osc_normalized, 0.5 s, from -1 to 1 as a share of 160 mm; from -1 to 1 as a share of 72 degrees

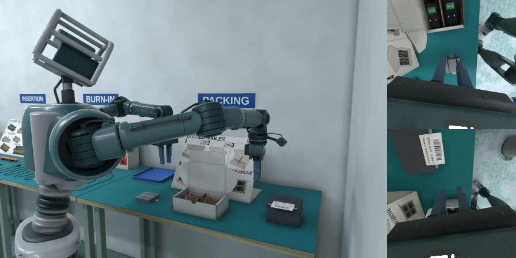R 612 -230 190, 0 0 -100, -75 -66 0, 24. L 411 122 196, 1 -2 -100, -98 -22 0, 24. Base. Camera -62 -951 493, 49 86 -14, 87 -50 -1

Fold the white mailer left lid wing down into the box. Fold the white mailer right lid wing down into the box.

[0.000, 0.000, 0.000, 0.000, 0.000, 0.000, 0.56, 0.000, 0.000, 0.000, 0.000, 0.000, 0.000, 0.56, -0.024, -0.502, 0.135]
